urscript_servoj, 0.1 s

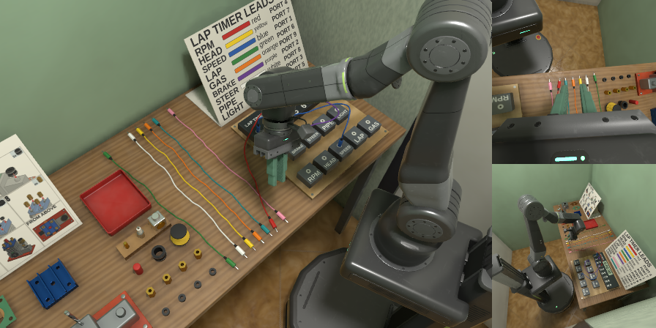R joints -3 24 99 29 74 10, 394 63 217, -25 45 -85, 38 86 34, 20. Torso joints 497. Base. Camera 235 557 1042, 24 -50 -83, -89 -45 1
servoj([-0.0481, 0.4170, 1.7245, 0.5047, 1.3001, 0.1778])
rq_move(209)
set_torso([0.497])
set_base([0.000, 0.000, 0.0000])

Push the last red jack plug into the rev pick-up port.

servoj([-0.0537, 0.6401, 1.6733, 0.5027, 1.3287, 0.3223])
set_base([0.000, 0.000, 0.0004])
